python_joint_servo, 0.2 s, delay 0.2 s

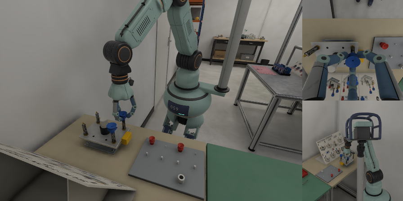R joints 9 24 100 2 48 -85, 483 -75 124, 1 0 -100, 26 96 1, 26, tips 0 -21 145, 19 9 145, -17 10 145. Torso joints 278. Base. Camera 839 289 469, -74 -47 -48, -55 84 2
arm.servo_j([0.155, 0.411, 1.747, 0.036, 0.838, -1.480])
arm.gripper.move(0.026)
arm.move_thumb(0.000, -0.021, 0.145)
arm.move_index(0.019, 0.009, 0.145)
arm.move_middle(-0.017, 0.010, 0.145)
torso.move(0.278)
base.move(0.000, 0.000, 0.000)

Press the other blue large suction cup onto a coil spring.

arm.servo_j([0.155, 0.405, 1.743, 0.037, 0.850, -1.480])
arm.gripper.move(0.011)
arm.move_thumb(0.000, 0.007, 0.129)
arm.move_index(-0.017, -0.010, 0.117)
arm.move_middle(0.017, -0.010, 0.118)
